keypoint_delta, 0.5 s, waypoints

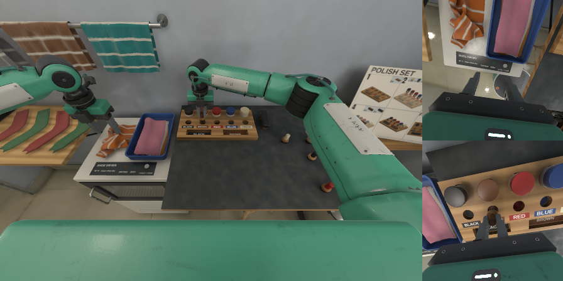R -44 465 523, 0 100 0, 100 0 0, 17. L -379 385 348, 0 100 0, 100 0 0, 58. Base. Head 0 52. Camera 1394, 0 79 61, 100 0 0

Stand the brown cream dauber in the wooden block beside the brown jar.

R501505500504499501495499501 B500500500
